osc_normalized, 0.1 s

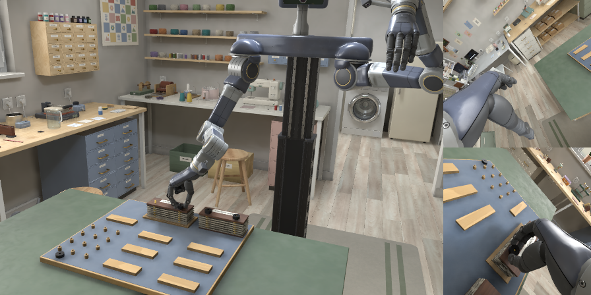R 522 -276 913, 0 0 -100, 28 -96 0, 16, tips 16 30 124, 24 61 125, 6 61 125, -10 43 56, -22 42 51. L 443 324 1412, 0 0 -100, -100 0 0, 96, tips 15 12 123, 21 -106 124, 4 -106 125, -13 -107 122, -28 -104 102. Base. Camera 1597 274 1482, -90 -34 -29, -36 93 3

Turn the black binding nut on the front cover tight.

[0.000, 0.000, 0.000, 0.000, 0.000, 0.000, 0.59, 0.001, -0.008, 0.001, 0.000, 0.011, 0.000, 0.000, 0.010, 0.000, 0.000, 0.000, 0.000, 0.000, 0.000, 0.000, 0.000, 0.000, 0.000, 0.000, 0.000, 0.000, -1.00, 0.000, 0.000, 0.000, 0.000, 0.000, 0.000, 0.000, 0.000, 0.000, 0.000, 0.000, 0.000, 0.000, 0.000, 0.000, 0.000, 0.000, 0.000]
